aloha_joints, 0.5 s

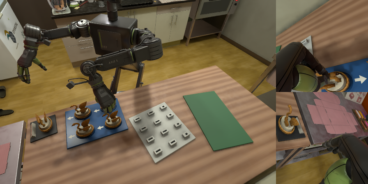R joints 78 57 -52 114 -117 97 -129, 493 -269 197, 1 0 -100, 100 -8 1, 96, tips 15 -12 123, 21 106 124, 4 106 125, -13 107 122, -28 104 102. L joints 111 24 -110 87 77 -96 116, 561 174 138, -1 0 -100, -55 -84 1, 0, tips 15 -39 124, 17 -50 125, 6 -44 74, -10 -40 66, -21 -39 59. Torso joints 369. Base. Camera 912 444 728, -65 -19 -73, -30 95 2
[1.940, 0.422, -1.926, 1.520, 1.345, -1.683, 2.018, 0.00, 0.015, -0.039, 0.124, 0.017, -0.050, 0.125, 0.006, -0.044, 0.074, -0.010, -0.040, 0.066, -0.021, -0.039, 0.059, 1.366, 0.997, -0.905, 1.995, -2.038, 1.686, -2.250, 1.00, 0.015, -0.012, 0.123, 0.021, 0.106, 0.124, 0.004, 0.106, 0.125, -0.013, 0.107, 0.122, -0.028, 0.104, 0.102, 0.369, 0.000, 0.000, 0.000]

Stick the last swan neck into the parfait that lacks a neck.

[1.922, 0.430, -1.933, 1.530, 1.328, -1.669, 2.028, 0.00, 0.015, -0.042, 0.124, 0.017, -0.051, 0.125, 0.006, -0.044, 0.072, -0.009, -0.040, 0.064, -0.021, -0.039, 0.058, 1.366, 0.997, -0.905, 1.994, -2.038, 1.686, -2.251, 1.00, 0.015, -0.012, 0.123, 0.021, 0.106, 0.124, 0.004, 0.106, 0.125, -0.013, 0.107, 0.122, -0.028, 0.104, 0.102, 0.369, 0.000, 0.000, 0.000]
